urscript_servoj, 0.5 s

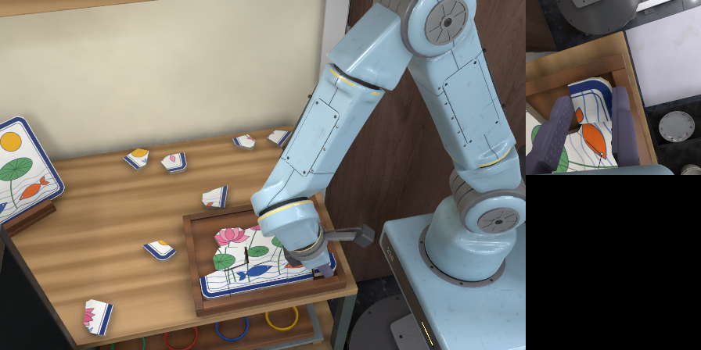R joints 15 24 24 128 -21 62 1, 363 37 902, -41 4 -91, 9 100 0, 38. Torso joints 469. Base. Camera 568 486 1648, -14 -67 -73, -98 21 -1
servoj([0.2600, 0.4197, 0.4135, 2.2378, -0.3746, 1.0880, 0.0135])
rq_move(122)
set_torso([0.469])
set_base([0.000, 0.000, 0.0000])

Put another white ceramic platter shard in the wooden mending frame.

servoj([0.2530, 0.4396, 0.4076, 2.2337, -0.3771, 1.0703, 0.0257])
rq_move(135)
